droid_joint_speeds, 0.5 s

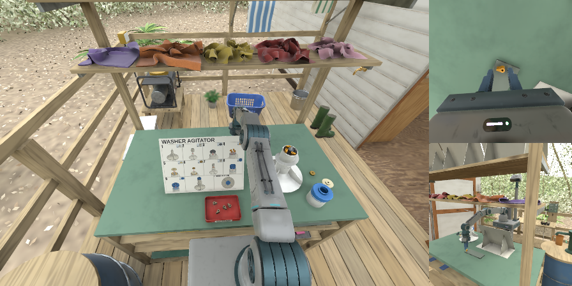R joints 5 79 5 37 -5 64 -120, 770 -40 55, 0 1 -100, -88 -48 -1, 31. Torso joints 612. Base. Camera 4 145 825, 70 -4 -71, -6 -100 0

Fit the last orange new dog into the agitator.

[0.00, 0.03, 0.00, -0.03, 0.00, 0.00, 0.00, 0.71, 0.000, 0.000, 0.000, 0.000]
